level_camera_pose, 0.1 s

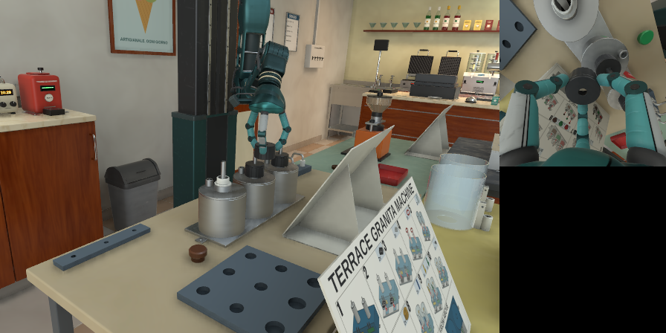R 54 225 931, 1 100 0, 22 -1 98, 50, tips 0 -34 152, 29 17 152, -28 16 152. Base. Camera 1246, 1 29 96, 100 -5 0
R513556483501600500522499598050t500500500i500500500m500500500 B500500500

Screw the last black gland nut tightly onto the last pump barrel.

R501555476501600500533500594035t500513496i484489494m515491495
